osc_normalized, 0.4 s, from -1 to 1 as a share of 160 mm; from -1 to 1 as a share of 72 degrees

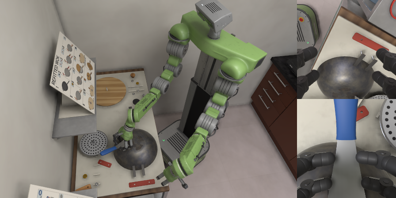R 668 -19 122, 48 4 -87, 8 -100 0, 23, tips 18 -20 129, 18 19 131, -18 26 129, -18 -27 129. L 580 320 232, -1 -24 -97, 100 -3 0, 78, tips 18 47 147, 18 -47 147, -18 -47 147, -18 46 147. Base. Camera 912 538 1327, -40 -48 -78, -79 61 2

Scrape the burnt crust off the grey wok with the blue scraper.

[0.030, 0.005, 0.002, -0.001, 0.004, 0.000, 0.67, 0.000, 0.000, 0.000, 0.000, 0.000, 0.000, 0.000, 0.000, 0.000, 0.000, 0.000, 0.000, -0.002, 0.000, 0.002, 0.000, 0.000, 0.000, -0.25, 0.000, 0.000, 0.000, 0.000, 0.000, 0.000, 0.000, 0.000, 0.000, 0.000, 0.000, 0.000, 0.000, 0.000, 0.000]
